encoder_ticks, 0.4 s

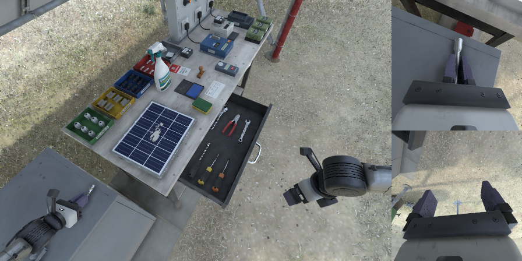R joints -8 95 -26 144 65 -66 58, 249 -375 1105, 0 0 -100, 0 -100 0, 94. L joints 40 63 -86 87 35 3 -151, 496 368 925, 64 -45 -62, -57 -82 0, 10. Torso joints 546. Base. Camera 225 -20 1681, 50 -15 -85, -29 -96 0
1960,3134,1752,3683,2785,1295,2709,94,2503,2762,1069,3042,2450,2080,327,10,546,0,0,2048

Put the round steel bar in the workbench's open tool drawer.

1960,3133,1752,3683,2785,1294,2709,94,2520,2795,1076,3095,2447,2046,342,0,546,0,0,2048
